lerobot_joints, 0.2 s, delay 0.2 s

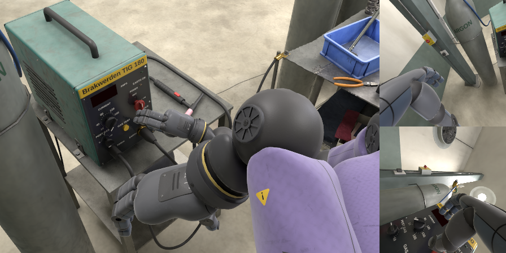R joints 11 27 12 104 60 4 -64, 604 -455 911, 89 -41 -19, 36 37 86, 50, tips 17 8 106, 26 73 107, 7 73 107. L joints 141 8 -84 82 92 -97 74, 500 -13 1202, 0 0 -100, -100 0 0, 83, tips 17 11 104, 26 -92 107, 7 -92 107. Torso joints 235. Camera 464 209 1601, 3 -69 -73, -100 -4 -1
{"right_j1.pos": 11.4, "right_j2.pos": 26.6, "right_j3.pos": 11.5, "right_j4.pos": 103.9, "right_j5.pos": 60.0, "right_j6.pos": 4.3, "right_j7.pos": -64.4, "right_grip.pos": 60, "right_thumb_x.pos": 17.0, "right_thumb_y.pos": 7.9, "right_thumb_z.pos": 106.0, "right_index_x.pos": 26.3, "right_index_y.pos": 73.3, "right_index_z.pos": 106.6, "right_middle_x.pos": 7.2, "right_middle_y.pos": 73.3, "right_middle_z.pos": 106.6, "left_j1.pos": 140.9, "left_j2.pos": 8.4, "left_j3.pos": -84.0, "left_j4.pos": 82.1, "left_j5.pos": 91.7, "left_j6.pos": -96.8, "left_j7.pos": 73.9, "left_grip.pos": 100, "left_thumb_x.pos": 16.8, "left_thumb_y.pos": 10.8, "left_thumb_z.pos": 104.2, "left_index_x.pos": 26.3, "left_index_y.pos": -91.8, "left_index_z.pos": 106.6, "left_middle_x.pos": 7.2, "left_middle_y.pos": -91.8, "left_middle_z.pos": 106.6, "t1.pos": 235.2}

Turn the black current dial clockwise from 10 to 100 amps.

{"right_j1.pos": 21.1, "right_j2.pos": 13.2, "right_j3.pos": 7.5, "right_j4.pos": 92.4, "right_j5.pos": 48.6, "right_j6.pos": 18.7, "right_j7.pos": -75.6, "right_grip.pos": 60, "right_thumb_x.pos": 16.9, "right_thumb_y.pos": 7.4, "right_thumb_z.pos": 105.0, "right_index_x.pos": 26.3, "right_index_y.pos": 71.5, "right_index_z.pos": 106.5, "right_middle_x.pos": 7.2, "right_middle_y.pos": 73.2, "right_middle_z.pos": 106.6, "left_j1.pos": 140.9, "left_j2.pos": 8.3, "left_j3.pos": -84.0, "left_j4.pos": 82.0, "left_j5.pos": 91.8, "left_j6.pos": -96.8, "left_j7.pos": 74.0, "left_grip.pos": 100, "left_thumb_x.pos": 16.8, "left_thumb_y.pos": 10.8, "left_thumb_z.pos": 104.2, "left_index_x.pos": 26.3, "left_index_y.pos": -91.8, "left_index_z.pos": 106.6, "left_middle_x.pos": 7.2, "left_middle_y.pos": -91.8, "left_middle_z.pos": 106.6, "t1.pos": 235.3}
